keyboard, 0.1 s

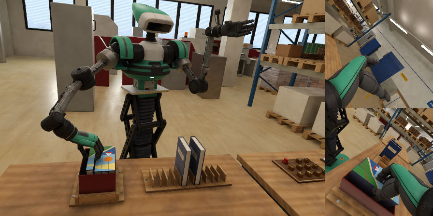R -252 503 762, 10 99 13, 93 -14 34, 24, tips 15 26 125, 20 66 126, 4 64 125, -12 62 122, -27 61 109. L 355 -85 1061, -15 -12 -98, -99 8 14, 96, tips 15 12 123, 21 -106 124, 4 -106 125, -13 -107 122, -28 -104 102. Base. Camera 662, 3 33 94, 100 -9 0

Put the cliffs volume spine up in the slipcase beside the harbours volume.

R> z2 middle 0 1 0 ring 0 1 0 little -1 1 0
